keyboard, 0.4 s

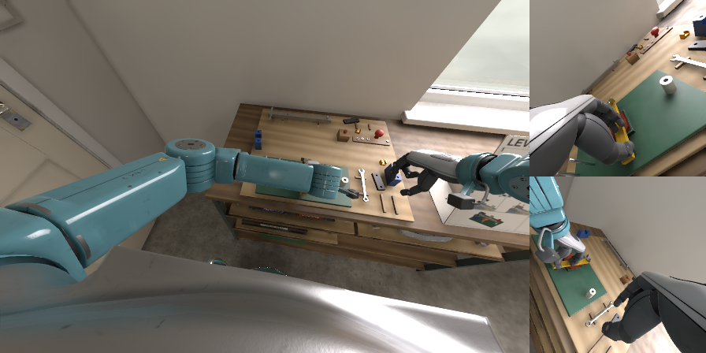R 344 390 227, 0 100 0, -18 0 98, 19, tips 15 23 124, 15 71 126, 7 43 74. L 148 523 299, 0 100 0, -6 0 -100, 31, tips 20 -26 124, 24 -72 126, 6 -72 125. Base. Camera 589, 0 85 53, 100 0 0

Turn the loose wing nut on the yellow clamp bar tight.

L> a20 w1 z8 thumb -4 3 1
